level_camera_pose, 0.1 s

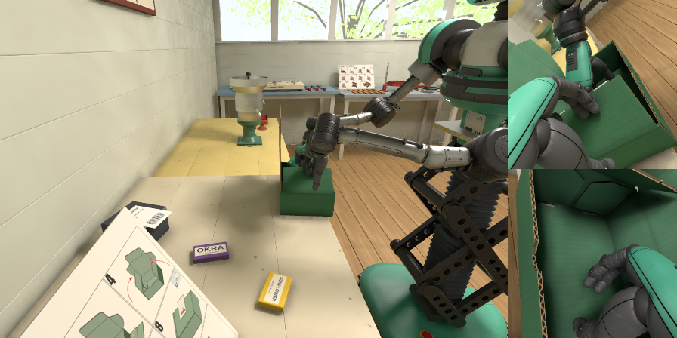R 166 451 883, 4 100 5, -65 6 -76, 36, tips 15 21 125, 24 72 125, 6 73 125, -10 40 66, -21 39 60. L 163 345 734, -3 98 18, -2 18 -98, 58, tips 15 -9 124, 24 -81 125, 6 -84 125, -10 -40 66, -21 -39 59. Base. Camera 470, -1 40 92, 100 1 0
R541613471504600505435506424036t500500500i500500500m500500500r500500500l500500500 L541586433497598518498518402058t500500500i500500500m500500500r500500500l500500500 B500500500

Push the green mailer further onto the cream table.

R543618472507599508435511425041i502510501m499500502r500500499 L540593437488598514495514401060i500496500l499500500
